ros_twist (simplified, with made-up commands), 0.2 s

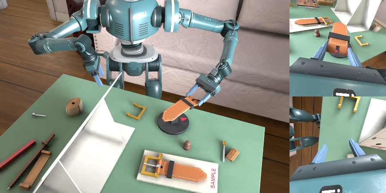R 392 -140 154, -1 28 -96, 100 4 0, 70. L 490 306 114, 57 -70 -42, -78 -63 0, 63. Base. Camera 1421 81 979, -74 -1 -67, -1 100 0

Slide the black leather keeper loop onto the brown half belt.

right_twist: {linear: {x: 0.026, y: -0.256, z: -0.031}, angular: {x: 0.15, y: -0.01, z: -0.08}}
right_gripper: {position: 0.067}
left_twist: {linear: {x: 0.147, y: 0.180, z: -0.044}, angular: {x: 0.08, y: 0.08, z: 0.71}}
left_gripper: {position: 0.061}
cmd_vel: {linear: {x: 0.000, y: 0.000}, angular: {z: 0.00}}
